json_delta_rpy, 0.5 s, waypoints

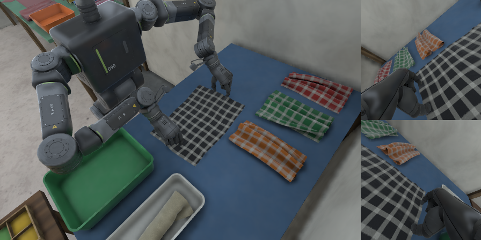R 406 -57 51, 0 0 -100, 100 0 0, 35, tips 15 12 125, 15 81 126, 6 43 75, -10 40 66, -21 39 60. L 405 277 51, 0 0 -100, -100 0 0, 35, tips 15 -12 125, 15 -81 126, 6 -43 75, -10 -40 66, -22 -39 60. Base. Camera 779 -311 740, -48 39 -79, 74 66 -12

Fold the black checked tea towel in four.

{"right": {"position": {"x": -4.2, "y": 6.5, "z": -37.2}, "thumb": {"thumb_x": 0.1, "thumb_y": 0.2, "thumb_z": 0.0}, "index": {"index_x": -0.2, "index_y": 0.5, "index_z": 0.0}, "middle": {"middle_x": 0.0, "middle_y": 0.0, "middle_z": 0.2}, "ring": {"ring_x": -0.1, "ring_y": -0.5, "ring_z": -0.4}, "little": {"little_x": 0.3, "little_y": 0.0, "little_z": 0.0}}, "left": {"position": {"x": -12.4, "y": -5.6, "z": -37.0}, "rotation": {"roll": -0.1, "pitch": 0.0, "yaw": 1.7}, "thumb": {"thumb_x": 0.1, "thumb_y": 0.0, "thumb_z": -0.5}, "index": {"index_x": -0.7, "index_y": -0.2, "index_z": -0.1}, "middle": {"middle_x": 0.3, "middle_y": 0.0, "middle_z": -0.1}, "ring": {"ring_x": -0.8, "ring_y": -0.2, "ring_z": -0.3}, "little": {"little_x": 1.0, "little_y": -0.1, "little_z": -0.6}}, "base": {"forward": 0.1, "left": 0.0, "turn_left": 0.0}}
